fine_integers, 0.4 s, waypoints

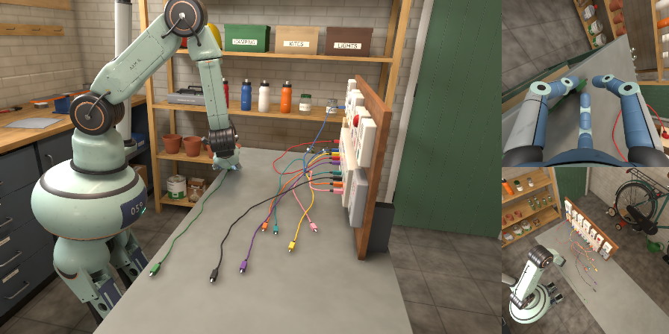R 300 271 30, -14 77 -62, 81 45 38, 25, tips 0 -20 147, 18 10 147, -18 10 147. Base. Camera 621 -855 477, -19 91 -36, 98 22 3
29959,27060,2968,-10477,-22088,-9697,2499,0,-2011,14663,1785,1050,14653,-1786,1037,14658,0,0,0

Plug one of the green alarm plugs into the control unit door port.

29953,27243,2079,-10469,-22071,-9684,2531,0,-2002,14662,1844,1024,14620,-1785,1027,14662,7,-1,-1
